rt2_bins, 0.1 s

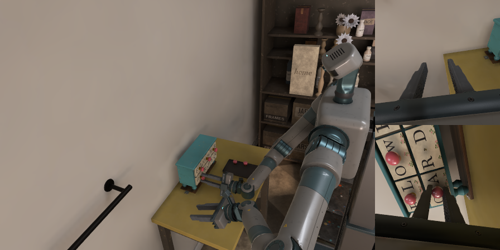R 659 93 85, 100 1 0, 0 41 -91, 25. L 512 429 231, 90 0 -43, 0 -100 0, 48. Base. Camera 54 1116 1199, 46 -71 -53, -87 -48 -11

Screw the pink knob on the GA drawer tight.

0 128 128 128 93 127 128 182 128 128 128 128 128 128 159 128 128 128
